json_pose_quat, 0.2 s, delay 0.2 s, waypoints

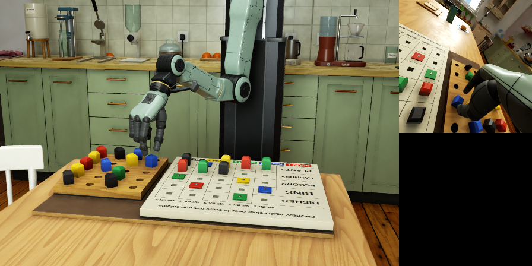R 560 -201 91, 2 0 -100, 94 -33 2, 19, tips 19 30 149, 20 83 150, 8 52 89, -13 49 80. Camera 1775 248 463, -94 -23 -25, -24 97 1
{"arm": {"position": [0.560, -0.201, 0.091], "rotation": [0.005, 0.815, 0.580, 0.007], "gripper": 0.019, "thumb": [0.019, 0.030, 0.149], "index": [0.020, 0.083, 0.150], "middle": [0.008, 0.052, 0.089], "ring": [-0.013, 0.049, 0.080]}}

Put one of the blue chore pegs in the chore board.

{"arm": {"position": [0.560, -0.201, 0.074], "rotation": [0.005, 0.810, 0.586, 0.006], "middle": [0.007, 0.052, 0.089], "ring": [-0.013, 0.048, 0.079]}}
